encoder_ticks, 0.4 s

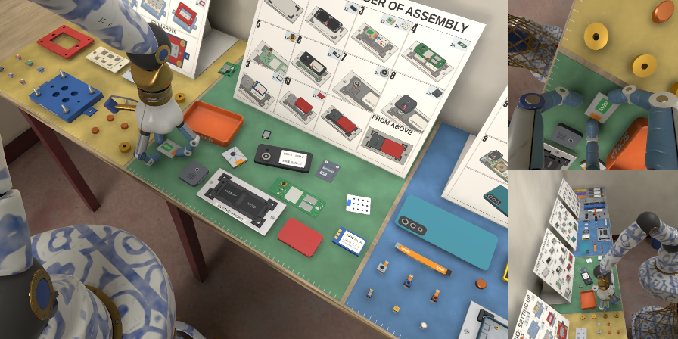R joints -51 42 -27 111 33 41 -2, 405 213 2, -12 0 -99, 99 8 -12, 43, tips 0 -25 132, 28 15 133, -28 14 132. Torso joints 538. Base. Camera 141 -272 647, 44 39 -81, 65 -76 -1
1465,2529,1743,3316,2424,2513,2020,43,0,-25,132,28,15,133,-28,14,132,538,0,0,2048

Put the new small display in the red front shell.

1461,2493,1725,3329,2401,2535,2026,28,0,-25,132,25,15,132,-25,14,132,538,0,0,2048
